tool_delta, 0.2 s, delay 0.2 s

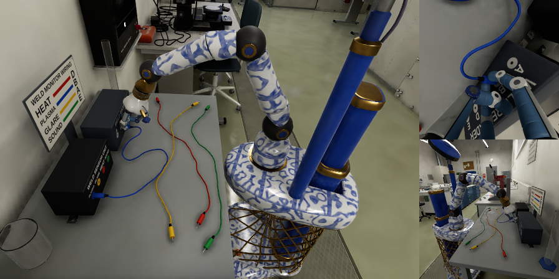R -277 586 742, -43 90 -2, -90 -44 -7, 19, tips 0 28 102, 12 0 146, -12 -1 145. Base. Camera 650, 5 65 76, 100 -7 0

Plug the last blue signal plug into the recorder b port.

R500501501500500500510t500500500i507504499m493504499 B500500500
